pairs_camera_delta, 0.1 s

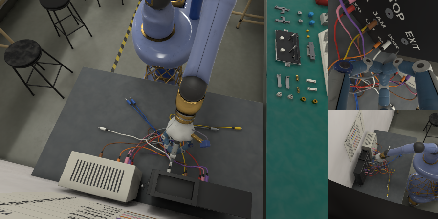R 31 149 628, -18 82 54, -94 1 -33, 0, tips 0 -8 133, 5 3 131, -7 6 134. Base. Camera 809, 2 -39 -92

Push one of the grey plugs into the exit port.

position x=-5 y=+15 z=+0 rotation rx=-0.2 ry=-0.4 rz=+0.2 grip=+4 thumb thumb_x=+0 thumb_y=+14 thumb_z=-12 index index_x=-14 index_y=-8 index_z=-13 middle middle_x=+19 middle_y=-13 middle_z=-19 | base forward=+0 left=+0 turn_left=+0.0
